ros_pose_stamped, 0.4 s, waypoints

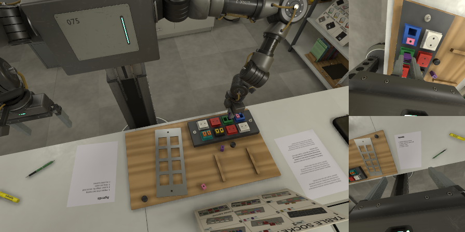R 367 -202 428, 0 0 -100, 0 -100 0, 110. L 253 478 97, 0 0 -100, 100 0 0, 19. Base. Camera 745 130 935, -54 7 -84, 20 98 -4
right_pose: {position: {x: 0.3674, y: -0.2017, z: 0.4282}, orientation: {x: -1.000, y: 0.000, z: 0.001, w: 0.000}}
right_gripper: {position: 0.1100}
left_pose: {position: {x: 0.2533, y: 0.4784, z: 0.0975}, orientation: {x: -0.706, y: -0.708, z: -0.001, w: 0.000}}
left_gripper: {position: 0.0188}
base: {forward: 0.0000, left: 0.0000, turn_left: 0.000}

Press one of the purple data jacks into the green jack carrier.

right_pose: {position: {x: 0.3673, y: -0.2014, z: 0.4279}, orientation: {x: -1.000, y: 0.000, z: 0.000, w: 0.000}}
left_pose: {position: {x: 0.2531, y: 0.4783, z: 0.0956}, orientation: {x: -0.707, y: -0.707, z: -0.002, w: 0.000}}
left_gripper: {position: 0.0089}
base: {forward: 0.0000, left: 0.0001, turn_left: 0.002}
